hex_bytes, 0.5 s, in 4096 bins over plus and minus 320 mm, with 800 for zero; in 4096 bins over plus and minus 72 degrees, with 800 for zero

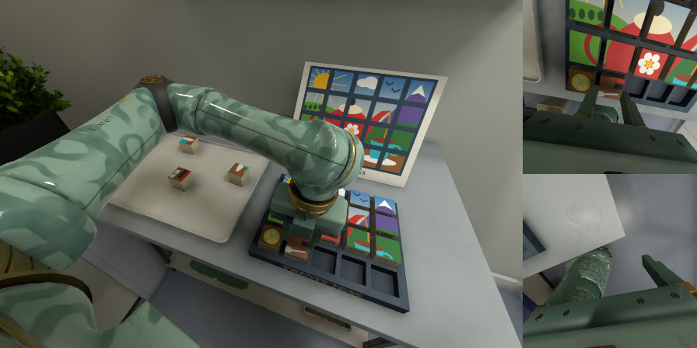R 366 371 -30, 0 100 0, 87 0 -50, 110. L 75 369 192, 0 100 0, 93 0 -36, 40. Base. Head 30 45. Camera 450, 0 71 71, 100 0 0

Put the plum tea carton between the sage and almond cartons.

8008008008008008000008885C77AE805800A97709800800800800800
